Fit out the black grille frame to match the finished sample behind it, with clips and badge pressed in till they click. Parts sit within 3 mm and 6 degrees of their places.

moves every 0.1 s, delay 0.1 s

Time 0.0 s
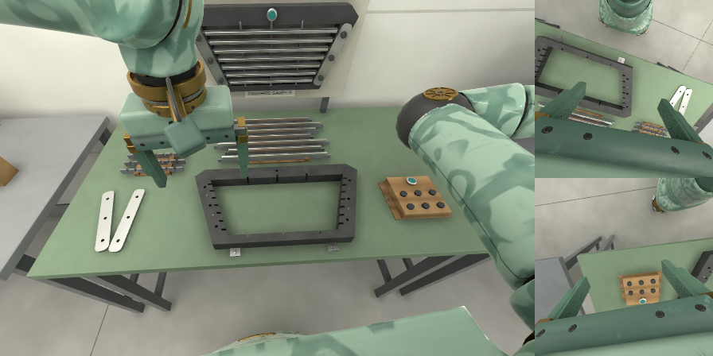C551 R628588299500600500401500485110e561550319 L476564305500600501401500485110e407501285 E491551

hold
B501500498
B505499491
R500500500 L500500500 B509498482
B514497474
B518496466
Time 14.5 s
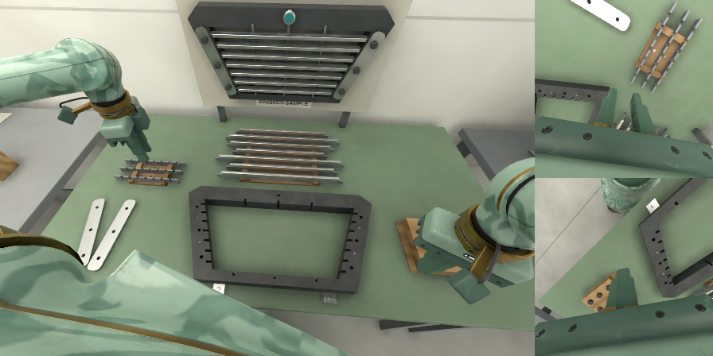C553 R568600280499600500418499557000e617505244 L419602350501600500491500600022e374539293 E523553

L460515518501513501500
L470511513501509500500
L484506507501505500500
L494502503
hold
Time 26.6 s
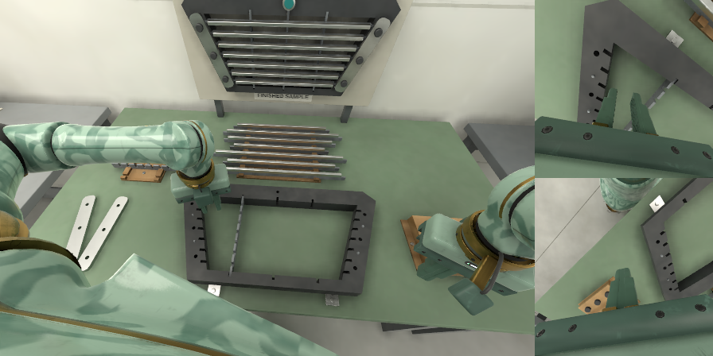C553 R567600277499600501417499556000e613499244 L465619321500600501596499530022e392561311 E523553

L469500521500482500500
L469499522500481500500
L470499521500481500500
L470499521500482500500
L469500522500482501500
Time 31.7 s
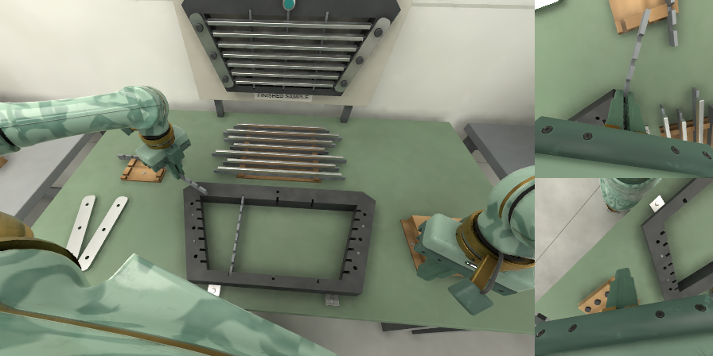C553 R567600277499600501417499556000e613499244 L444619344500600501562499579004e383553305 E523553

L538500480500518499500
L538500480500518499500e518514515
L538500480500518500500
L538499480500519500500
L538499480499519500500
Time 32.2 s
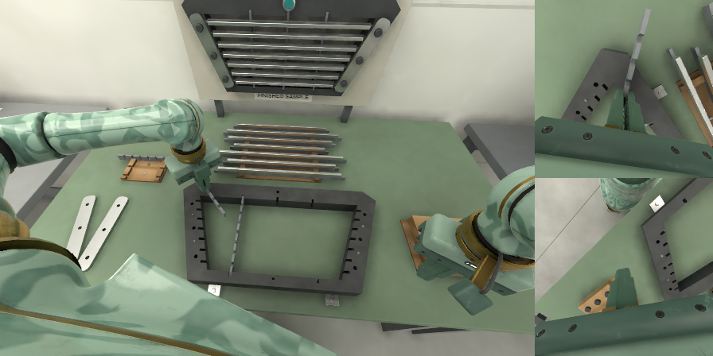C553 R567601277499600501417499556000e613499244 L461619335500600501582499558004e391559311 E523553

L536500481499518500500
L532500483500517500500
L529500483500517499500
L528499483500516499500
L531499480500515500500
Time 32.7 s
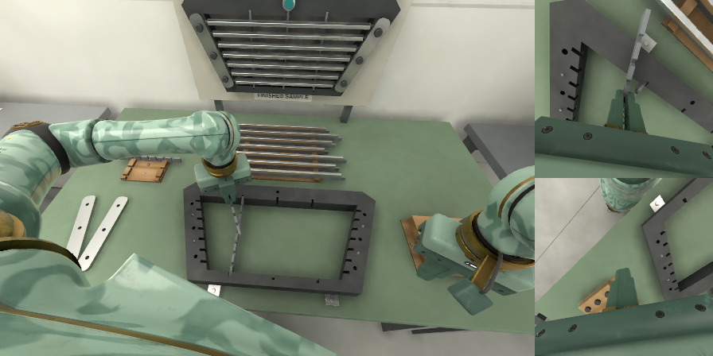C553 R567601277499600501417499556000e613499244 L478619325501600501596499529004e404567318 E523553

L535499476500516500500
L536500473500517500500
L534500474500517500500
L530502477500515499500
L526504480500510499500
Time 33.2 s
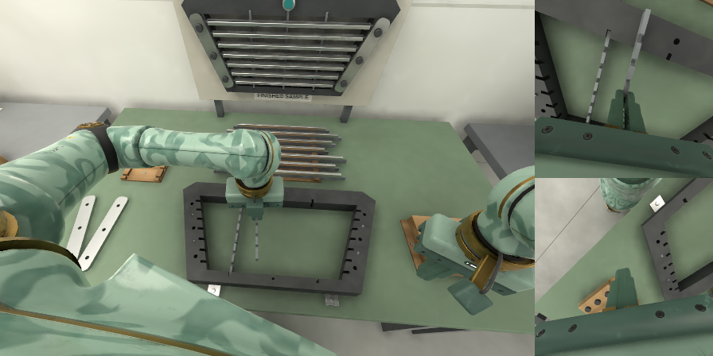C553 R567601277499600501417499556000e612499244 L497619312501600501600499497004e426573325 E523553

L522506484500505501500
L520507487500502502500
L513506491500501502500e520507499
L506503496
hold
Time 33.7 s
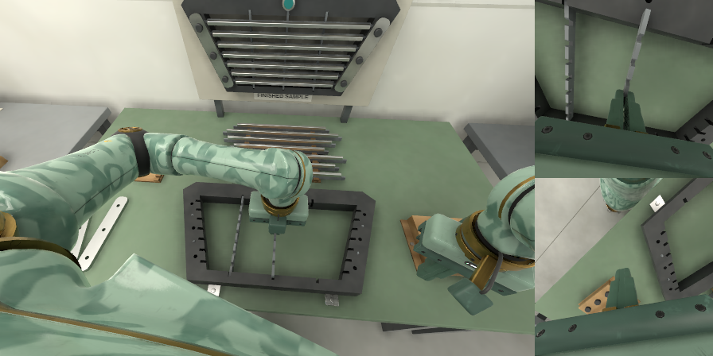C553 R567601277499600501417499556000e612499244 L505622306498600501600502492004e436576325 E523553

hold
hold
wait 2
L499499499
hold
hold
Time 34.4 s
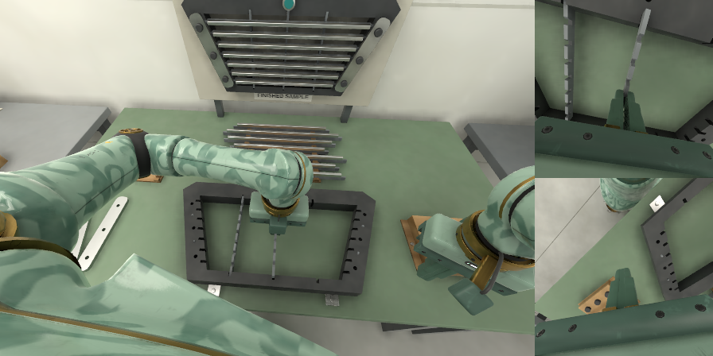C553 R567600277499600501417499556000e613499244 L505622306498600501600502492004e437576325 E523553

hold
L500501500
L501502500500500499500
L501503499500500498500
L501504499
L500504499
L499503500
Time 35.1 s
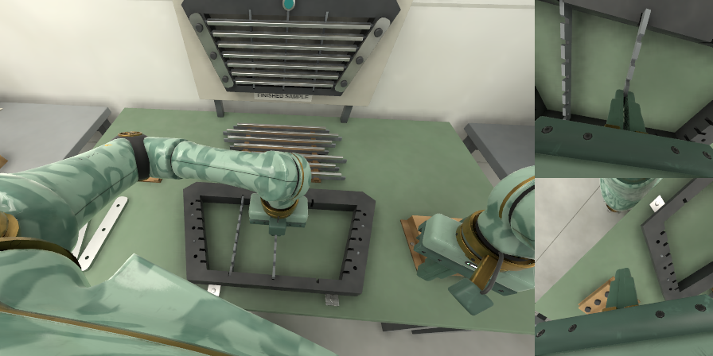C553 R567600277499600501417499556000e613499244 L506624306500600501600500492004e436578324 E523553

L498503500
L498504500
L498506500
L499500500500500500500
hold
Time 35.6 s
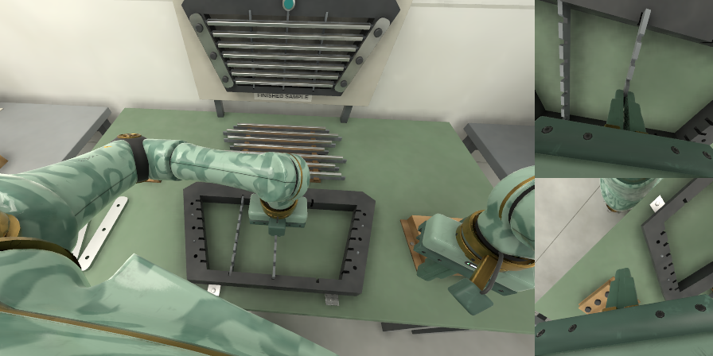C553 R567601277499600501417499556000e613499244 L506624306501600501600499492004e435578324 E523553

hold
hold
hold
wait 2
L498500499
L497500499499500500500
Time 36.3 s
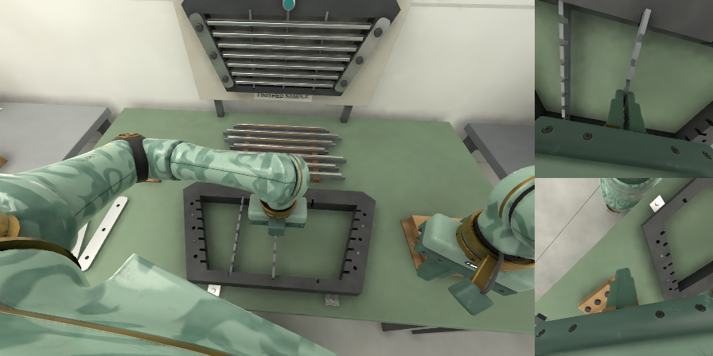C553 R567600277499600501417499556000e612499244 L505624306501600501600499492004e435578324 E523553

L499500499
L500501500
L500502500500500501500
L499502500
L499503500
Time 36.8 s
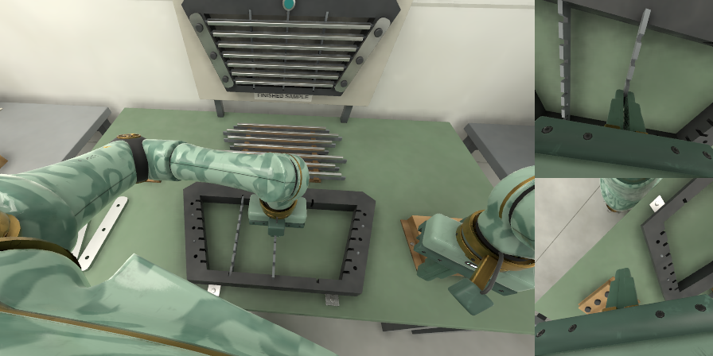C553 R567600277499600501417499556000e613499244 L505625306500600500600500492004e435578323 E523553

L499505500
L499506500
L499506499
L499506499
L499506500
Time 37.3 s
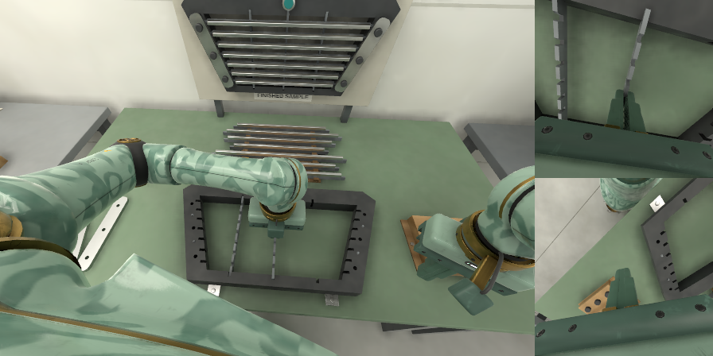C553 R567600277499600501417499556000e612499244 L505627306501600500600499492004e434580322 E523553

L499506500
L499506500
L499506500
L499506500
L499507499
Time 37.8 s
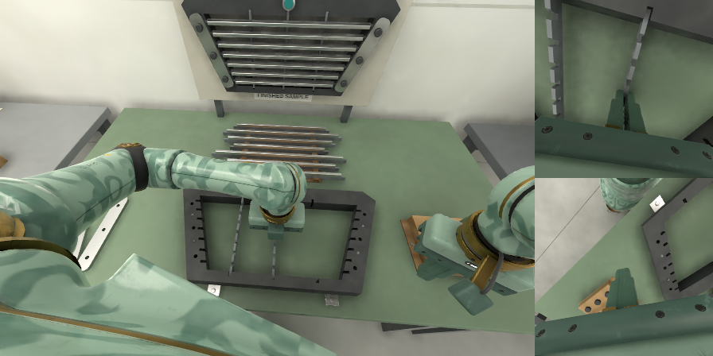C553 R567600277499600501417499556000e612499244 L505630306501600501600499492004e434582321 E523553

L500500500
L499500500
hold
hold
hold
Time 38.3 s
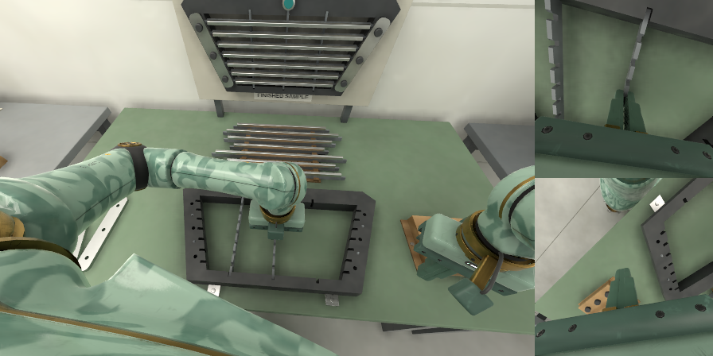C553 R567600277499600501417499556000e612499244 L505630306501600500600499492004e434582321 E523553

hold
L499500499500500500510
hold
hold
hold
L500496500
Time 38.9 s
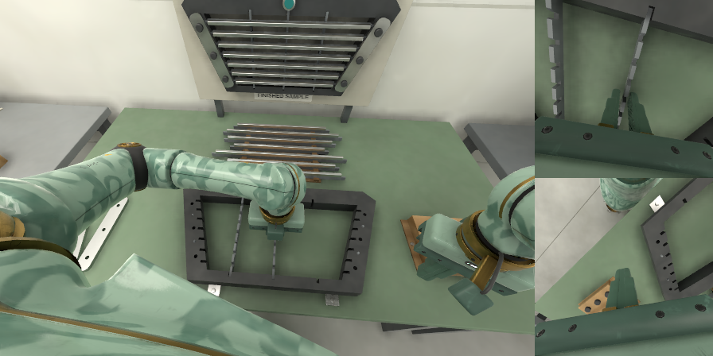C553 R567600277499600501417499556000e613499244 L505630306501600500600499492014e434582321 E523553

L500486500
L498476502
L493474505500498500500
L486478508500495500500
L479487513500490501500
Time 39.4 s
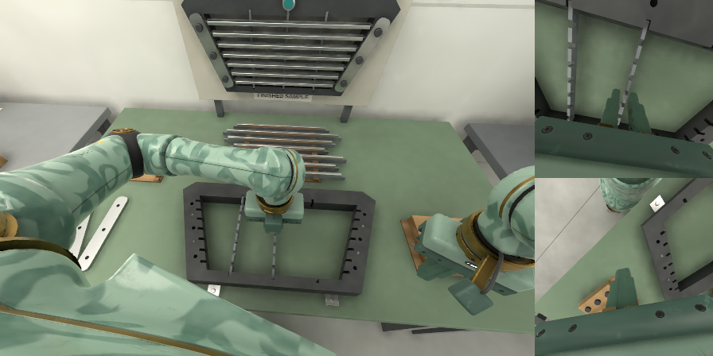C553 R567600277499600501417499556000e612499244 L502620308501600501600499495014e432574325 E523553

L472495518500486501508
L466499522500483500500e461493492
L461500525500482500500e456492488
L460500526500481500500e457489486
L460500526500481500500e459486485
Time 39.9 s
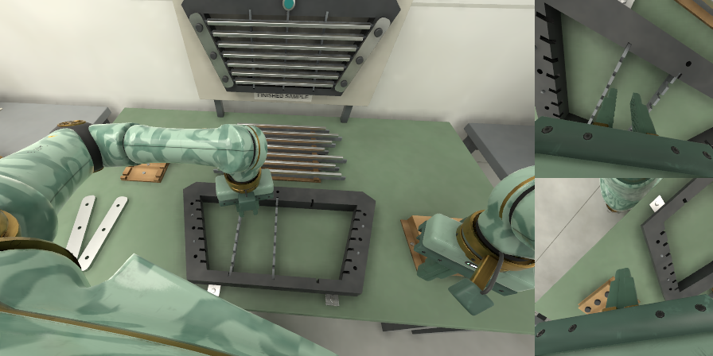C553 R567601277499600501417499556000e613499244 L485619320501600501597499525022e412569321 E523553

L460500526500481500500e462485484
L460500526500482501500
L459500526500482501500
L459500526500481500500
L460499526500481500500
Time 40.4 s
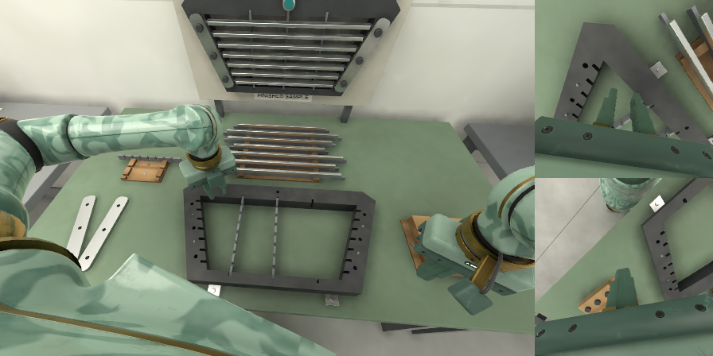C553 R567601277499600501417499556000e613499244 L466619332501600500585499553022e397562315 E523553

L460499526500481500500
L460499526500482500500
L460500526500482500500
L460500526500481501500
L460500526501481501500
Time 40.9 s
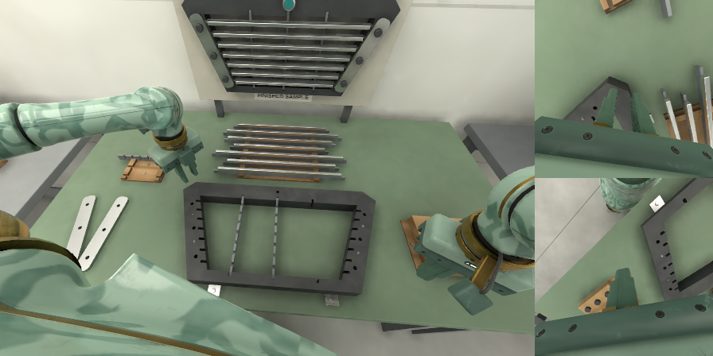C553 R567601277499600501417499556000e613499244 L445619346501600500562499578022e385554307 E523553

L460499526501481500500
L460499526500482500500
L460499526500482500500
L460500526501481501500
L462500524501482501500
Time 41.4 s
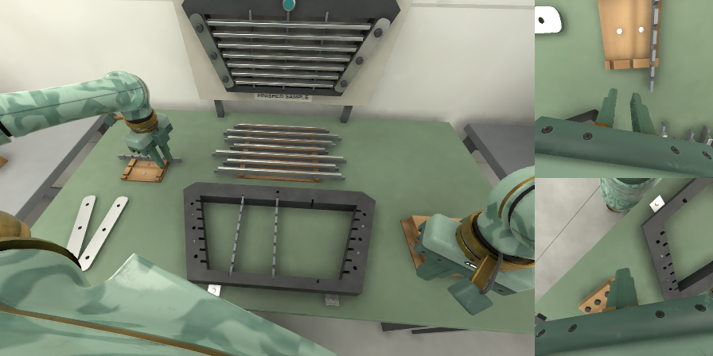C553 R567601277499600501417499556000e613499244 L423619362501600500529500596022e381549303 E523553

L465500522500484500500
L471501519500486500500
L476504516500489501500
L480508513499494501500
L483510511498498501500
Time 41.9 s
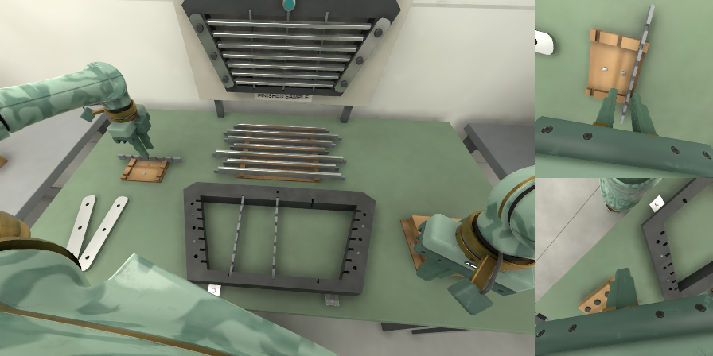C553 R567601277499600501417499556000e613499244 L408621371501600499508501600022e383551305 E523553

L490507506
L496502502
hold
hold
L500508500502501500500
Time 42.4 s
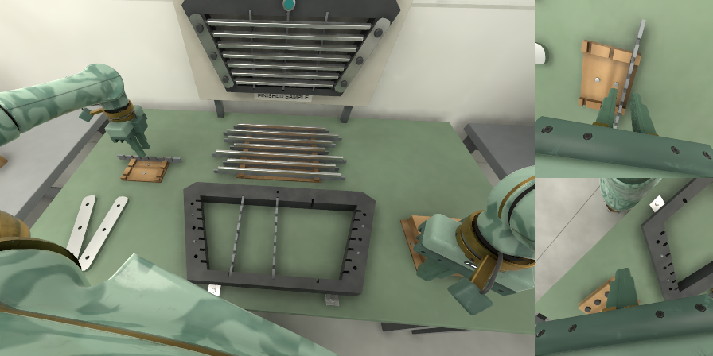C553 R567601277499600501417499556000e613499244 L405623373500600498507502600022e384552306 E523553

L501516501503501499500
L501520500
L501519500501500500500
L500513500
hold
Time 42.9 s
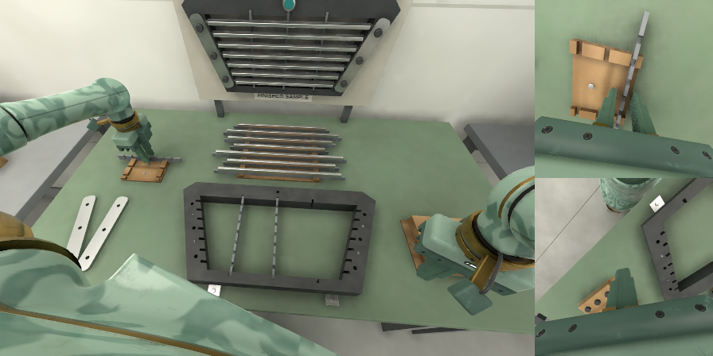C553 R567601277499600501417499556000e613499244 L406631373501600500508500600022e385555306 E523553

hold
hold
L500500499500500500478
hold
hold
hold
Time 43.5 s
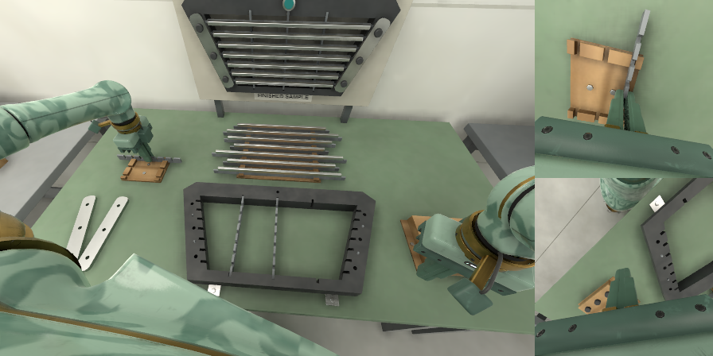C553 R567601277499600501417499556000e613499244 L406632373501600500508499600004e385556306 E523553

L500492500
L500480500
L507472496
L520470489
L527478485500503500500
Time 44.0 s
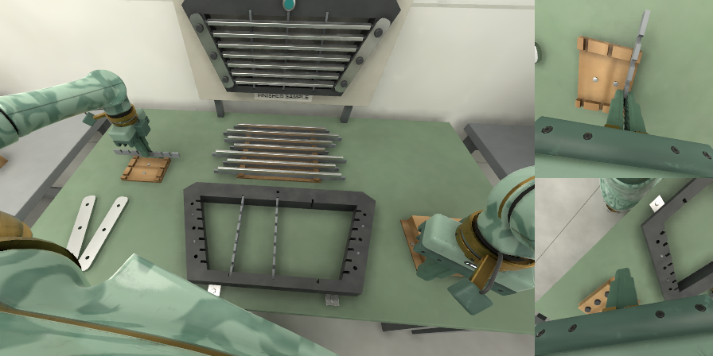C553 R567601277499600501417499556000e613499244 L408624372501600501508499600004e384553305 E523553

L527487485500507500500
L529495484499512499500
L536499480499516499500
L542500476500518500500
L546500474500518500500
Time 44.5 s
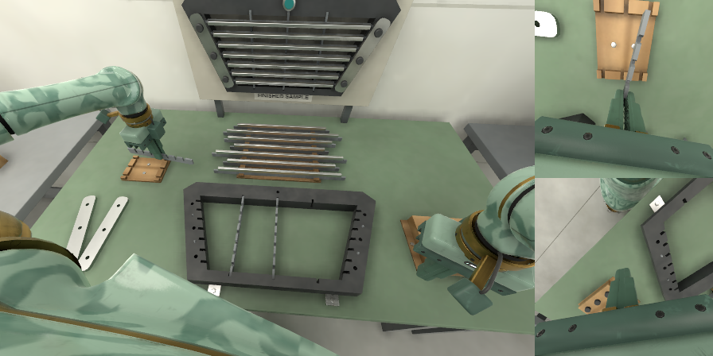C553 R567601277499600500417499556000e613499244 L426619362501600501530499595004e382551304 E523553

L547499474499518500500
L547500474499518500500
L547500474500519499500
L547500474500519499500
L547500474499519500500e519513516
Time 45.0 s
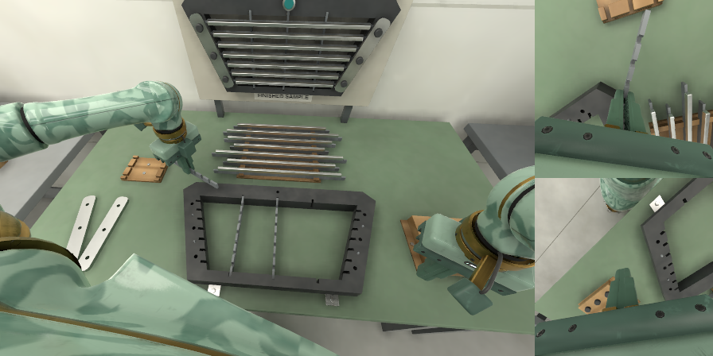C553 R567601277499600501417499556000e613499244 L451619348501600501560499580004e388557309 E523553

L547500474499518500500
L547499474500518500500
L547499474500519499500
L547499474500519499500
L547500473499519500500
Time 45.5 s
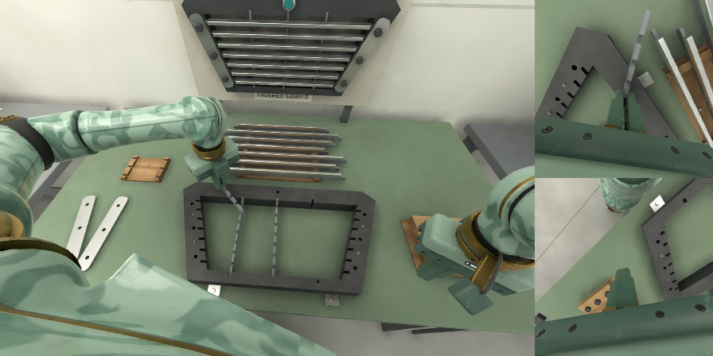C553 R567601277499600501417499556000e613499244 L472619336501600501581499558004e399563317 E523553

L547500474500518500500
L547500475500518500500
L547499474500519499500
L546499474500519499500
L547499474500518499500
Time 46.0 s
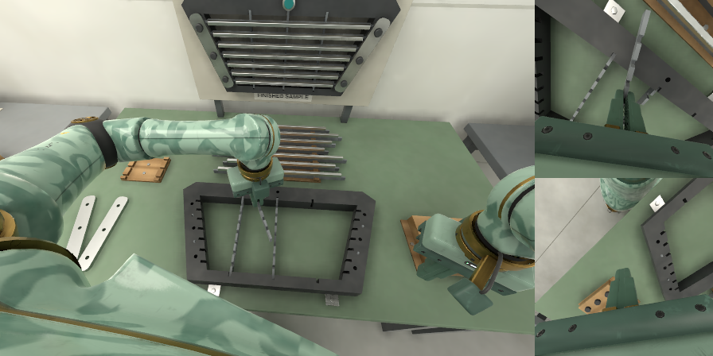C553 R567601277499600501417499556000e612499244 L496619322501600500596499528004e421570325 E523553

L547499474500518500500e553510504
L543499476500518500500
L536500479500518499500
L530501483500514499500
L527504484500508499500
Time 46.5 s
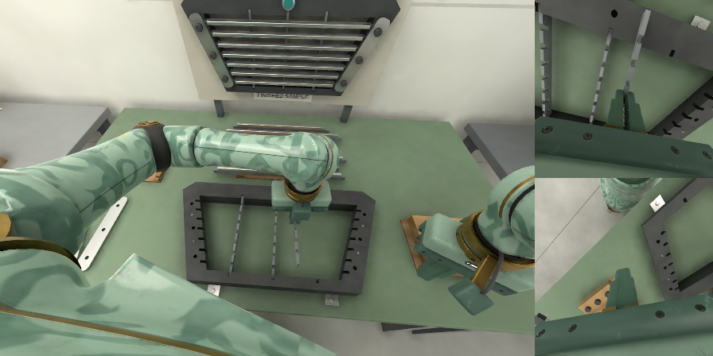C553 R567600277499600501417499556000e612499244 L518619310500600500600500496004e446574327 E523553

L525506486500502500500
L522508487500500502500
L515506491
L507502496500500501500
hold
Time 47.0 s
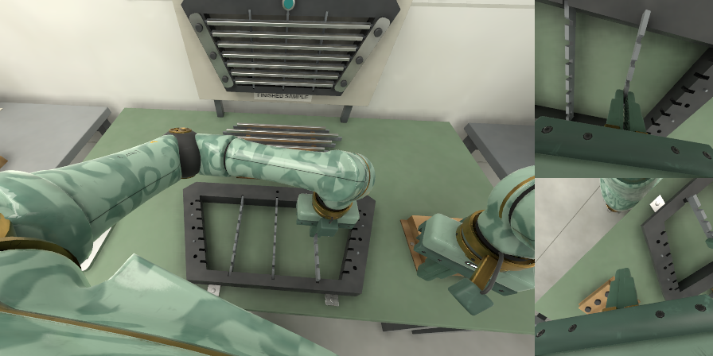C553 R567600277499600501417499556000e612499244 L529622304498600500600502492004e460575324 E523553

L499500500
hold
L500501500500500499500
L501502500500500498500
L501504500500500497500e496509495
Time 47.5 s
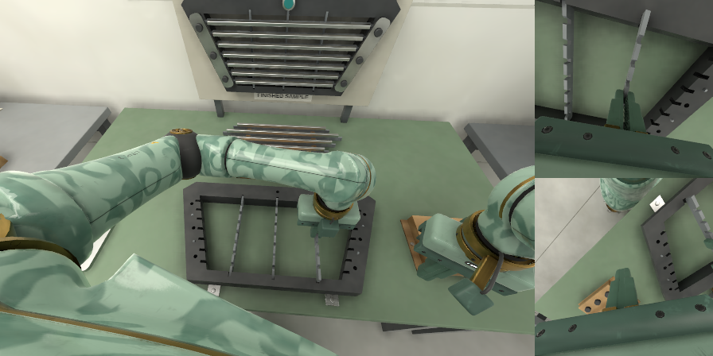C553 R567600277499600501417499556000e612499244 L529622304499600500600501492004e460576324 E523553

L500504500e497508495
L499503500
L498502500501500500500
L499502500
L500503500
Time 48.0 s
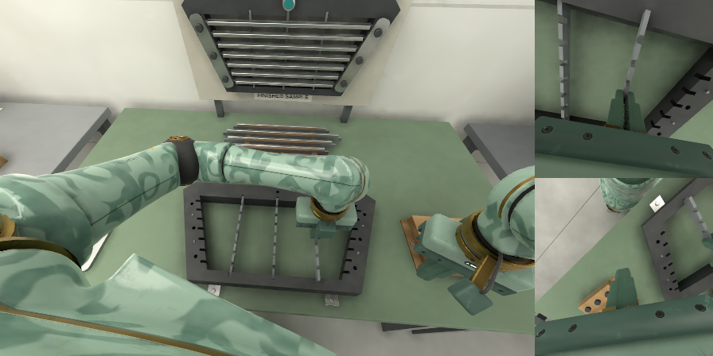C553 R567601277499600501417499556000e612499244 L529624304501600500600499492004e458579322 E523553

L500504499
L500505499
L500505499
L500506500
L500506500
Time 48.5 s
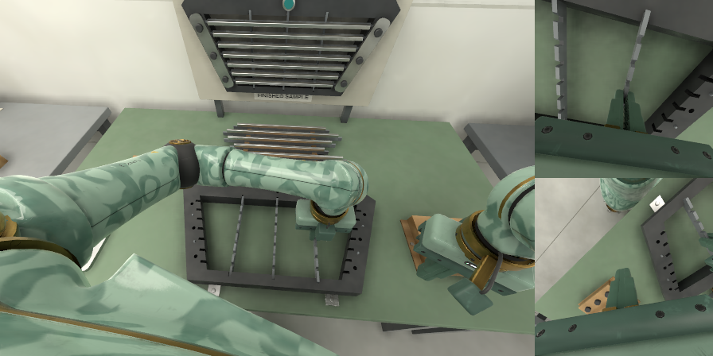C553 R567601277499600501417499556000e612499244 L529627304501600501600499492004e458581321 E523553

L500505500
L500505499
L500505499
L499506500
L499506500
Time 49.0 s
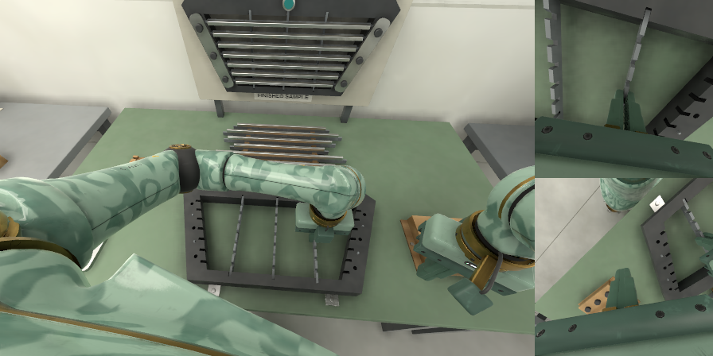C553 R567601277499600501417499556000e613499244 L529630304501600501600499492004e458582320 E523553

L499506500
L500500500500500500500
hold
hold
hold
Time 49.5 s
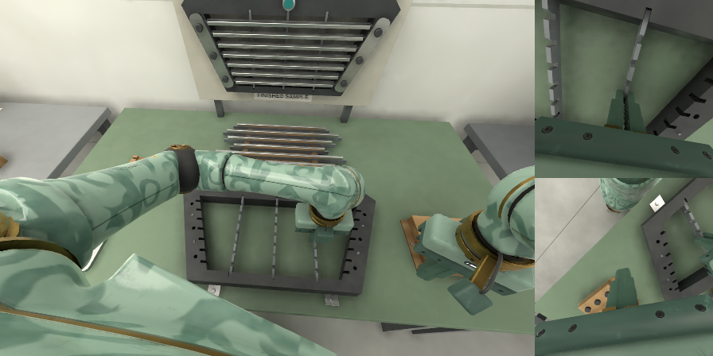C553 R567601277499600501417499556000e613499244 L529630304501600501600499492004e458582320 E523553

hold
hold
L499500500500500501510
hold
hold
hold
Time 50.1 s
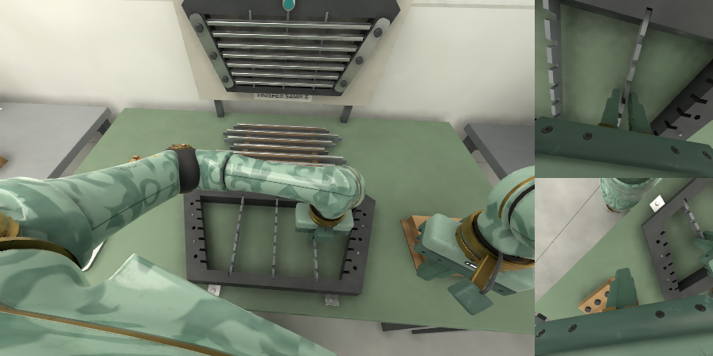C553 R567601277499600501417499556000e613499244 L529630304500600501600500492014e458582320 E523553

L500498499
L500488499
L500477501500500499500
L498470506
L496470511
L495479512500493500500
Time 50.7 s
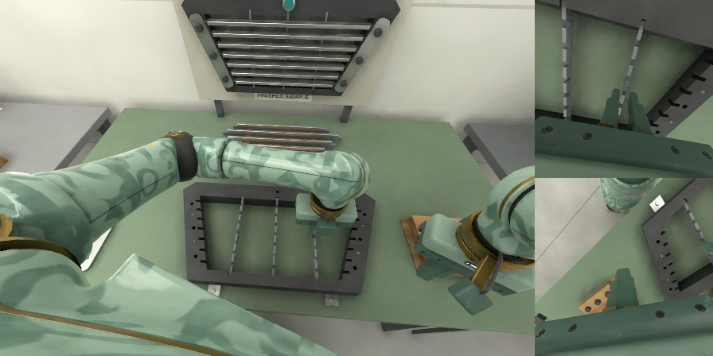C553 R567601277499600501417499556000e613499244 L529621306502600501600499492014e458577323 E523553

L495490511500486500508
L495497511500482500500
L495498514500481501500e493497503
L493499516500481501500
L492500517500481500500
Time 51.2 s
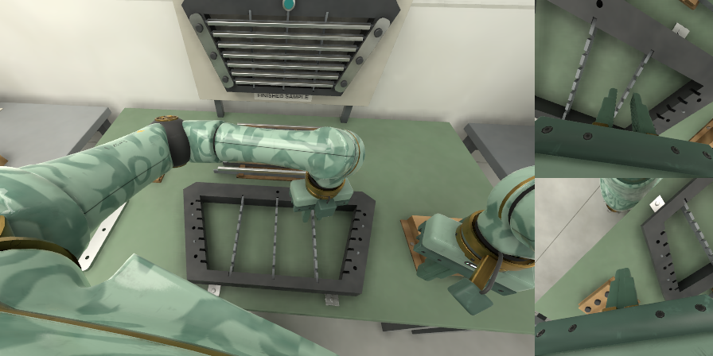C553 R567601277499600501417499556000e613499244 L526617312501600501598499519022e455571327 E523553

L492500519500481500500
L493500519500482500500
L493499520500482500500
L492499519500482500500
L492500519500481500500
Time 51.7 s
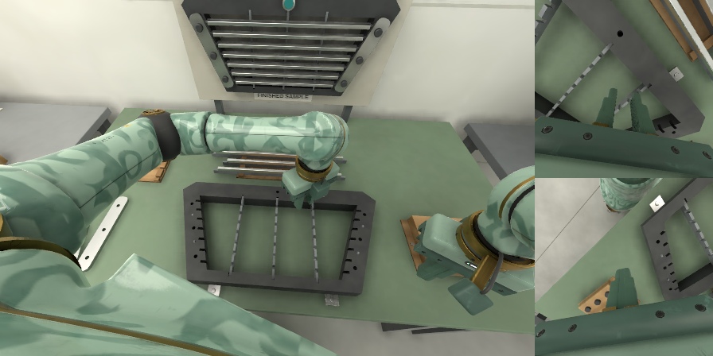C553 R567601277499600501417499556000e612499244 L522616322501600501586499550022e450569329 E523553

L492500519500481500500
L492499519500481500500
L492499519500482500500
L492500519500482500500
L492500520500482500500
